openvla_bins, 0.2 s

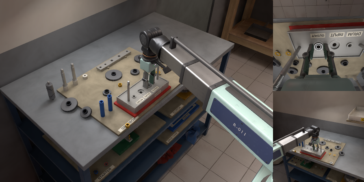R 55 -37 1188, -1 75 66, -66 49 -57, 31. Base. Camera 826, 1 -75 -66

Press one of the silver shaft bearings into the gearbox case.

128 128 128 128 128 128 109 128 128 128
